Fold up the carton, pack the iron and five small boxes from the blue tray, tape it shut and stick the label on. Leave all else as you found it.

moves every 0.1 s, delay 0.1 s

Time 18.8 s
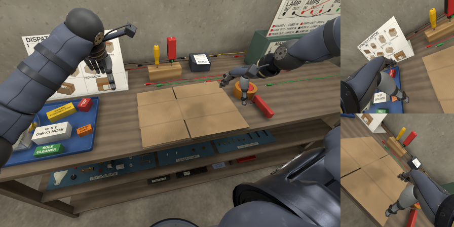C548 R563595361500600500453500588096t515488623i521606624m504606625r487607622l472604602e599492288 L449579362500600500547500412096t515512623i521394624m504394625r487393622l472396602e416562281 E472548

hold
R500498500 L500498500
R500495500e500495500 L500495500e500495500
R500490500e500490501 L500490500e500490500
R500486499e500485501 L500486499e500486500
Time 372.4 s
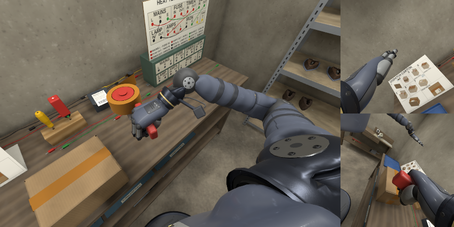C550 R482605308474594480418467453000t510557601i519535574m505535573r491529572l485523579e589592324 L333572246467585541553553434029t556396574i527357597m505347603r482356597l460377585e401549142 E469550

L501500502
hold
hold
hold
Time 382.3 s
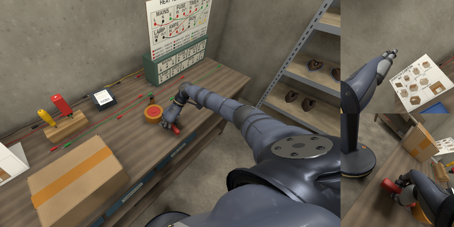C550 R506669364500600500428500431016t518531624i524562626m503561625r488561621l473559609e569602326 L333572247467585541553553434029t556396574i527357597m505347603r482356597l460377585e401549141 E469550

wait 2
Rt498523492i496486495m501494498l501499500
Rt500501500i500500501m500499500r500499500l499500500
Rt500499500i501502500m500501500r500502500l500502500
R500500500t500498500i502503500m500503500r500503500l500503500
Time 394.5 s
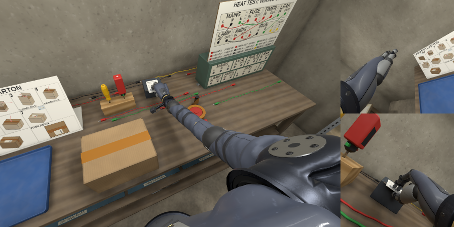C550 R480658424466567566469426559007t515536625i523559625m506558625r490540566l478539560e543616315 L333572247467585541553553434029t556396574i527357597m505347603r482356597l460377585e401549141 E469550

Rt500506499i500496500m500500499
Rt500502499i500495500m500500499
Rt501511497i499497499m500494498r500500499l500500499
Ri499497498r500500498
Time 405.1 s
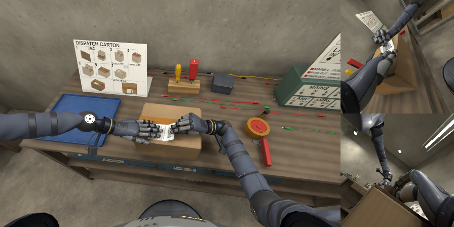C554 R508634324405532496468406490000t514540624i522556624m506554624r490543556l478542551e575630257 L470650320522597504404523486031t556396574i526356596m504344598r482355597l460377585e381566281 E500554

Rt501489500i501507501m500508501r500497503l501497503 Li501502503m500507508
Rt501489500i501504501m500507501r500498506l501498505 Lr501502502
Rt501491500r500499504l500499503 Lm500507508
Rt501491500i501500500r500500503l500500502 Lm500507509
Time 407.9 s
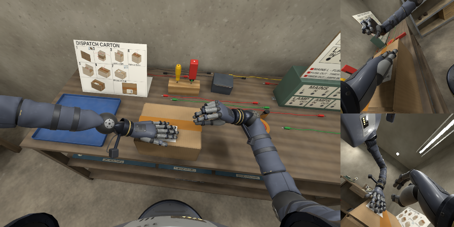C554 R529617325405532496468406490020t515529624i524564625m506564625r490540566l479539559e589626256 L488649318523597504404523486029t556396574i526357597m504347602r482353594l460377585e393560297 E500554

L508489499e517474515
Re500499500 L497477500m502505505e502470503
L486464502m500499499e486468489
L477456502m498495495e474469477
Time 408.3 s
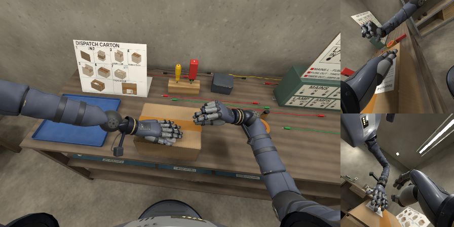C554 R529617325405532496468406490020t515529624i524564625m506564625r490540566l479539559e589626256 L490644318521598503403521486026t556396574i526357597m506353608r482355597l460377585e397552300 E500554

L473452503m498494494e470475469
L473451503e467486463
L480462502e474496469
L491483501m500499499e489500486
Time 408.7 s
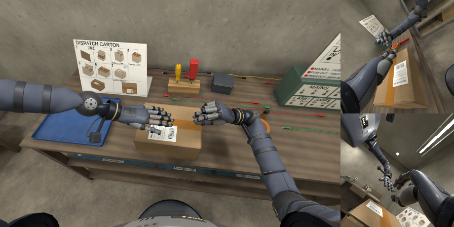C554 R529616325405532496468406490020t515529624i524564625m506564625r490540566l479539559e590626256 L480623319520598503403521486029t556396574i526357597m504347603r482355597l460377585e385541287 E500554

Le497501497
hold
L500500501
hold
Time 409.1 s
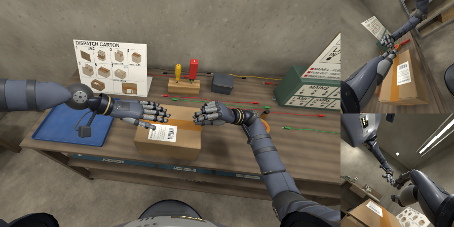C554 R529617325405532496468406490020t515529624i524564625m506564625r490540566l479539559e589626256 L477619319520598503403520486029t556396574i526357597m504347602r482355597l460377585e381541284 E500554

R509496502498504498500t500491500i500509500m500509500 L489496504501496499500
R526489508495513495500t500483500i500518500m500517500 L470489512503488497500e476511465
R537485511494519493500t500476500i500524500m500524500 L456483516504482496500e469514449
R540483511493520492500t500474500i500526500m500526500 L452481517504480495500e475512449
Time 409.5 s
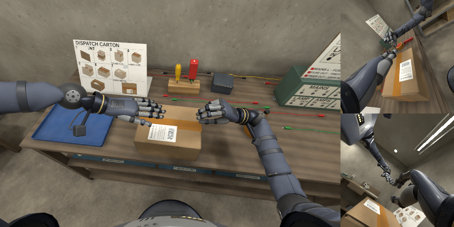C554 R534615327407536503464407496036t515522624i524572625m506572625r490540566l479539559e593625252 L471616322522597507405523479029t556396574i526357597m504346602r482355597l460377585e376543276 E500554

R540482512493520493500t500474499i500522500m500526500 L454481517504480495500e481512452
R540483513493520493500t500482498i500514499 L455482519504480496500
R539484514492520492500i500508499 L454482520504481496500
R539484514493520492500i500504499 L454482519504481496500
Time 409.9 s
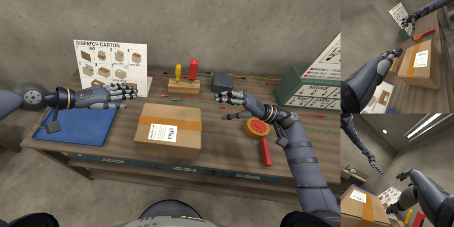C554 R553608334416548526455412519096t515491624i524602625m506604626r490540566l479539559e605620244 L451608331525595520418531452029t556396574i526357597m504346602r482355597l460377585e367549255 E500554

R538483513493520493500 L454482518504480496500
R538483513493520493500 L454482518504480496500
R538483514493520492500e529473487 L454481519505481496500
R538484514493521492500e531468488 L455482519505481496500
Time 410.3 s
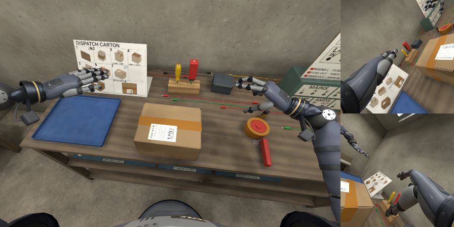C554 R571601341433561543455421542096t515488623i524606624m506606625r490540566l479539559e616612237 L430600339523592533438540432029t556396574i526357597m504346602r482355597l460377585e365552240 E500554

R539484514493521492500e530464490 L455482519504480496500
R538484514493520492500e530458493 L455482519504480496500
R538483515493520492500 L455481519504481496500
R538483515493520492500 L455481519504481496500
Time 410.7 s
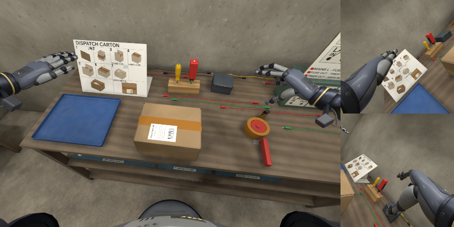C554 R589594347457574552463433564096t515488623i524606624m506606625r490540566l479539559e630595233 L409591348517588545463548420029t556396574i526357597m504346602r482355597l460377585e365554233 E500554

R537484515493520492500 L465486514503485497500
R537484516492520492500 L483494506502492499500
R529487512494516494500
R515494506
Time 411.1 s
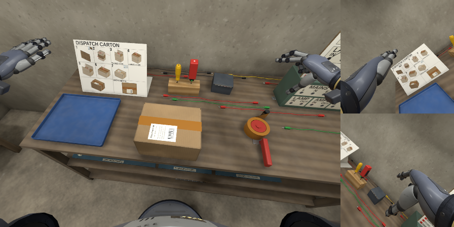C554 R606587354483583553477445580096t515488623i524606624m506606625r490540566l479539559e640574234 L395585354511585552483553417029t556396574i526357597m504346602r482355597l460377585e365554232 E500554

L501500500
R501501499500501500500
hold
hold
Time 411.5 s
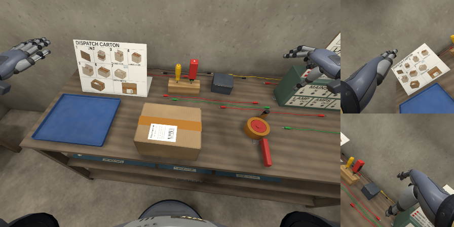C554 R610585356488585552482447583096t515488623i524606624m506606625r490540566l479539559e640572235 L395585354511585552483553417029t556396574i526357597m504346602r482355597l460377585e365554232 E500554

hold
hold
hold
hold
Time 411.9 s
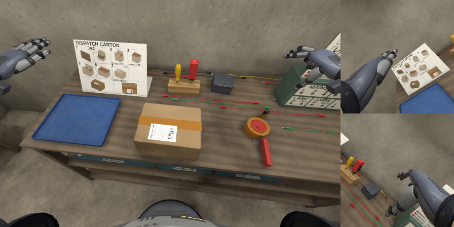C554 R610585356488585552482447583096t515488623i524606624m506606625r490540566l479539559e640572235 L395585354511585552483553417029t556396574i526357597m504346602r482355597l460377585e365554232 E500554

hold
hold
hold
hold
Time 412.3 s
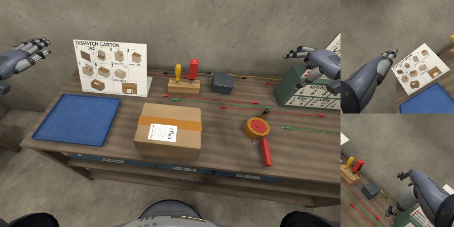C554 R610585356488585552482447583096t515488623i524606624m506606625r490540566l479539559e640572235 L395585354511585552483553417029t556396574i526357597m504346602r482355597l460377585e365554232 E500554

hold
hold
hold
hold
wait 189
done
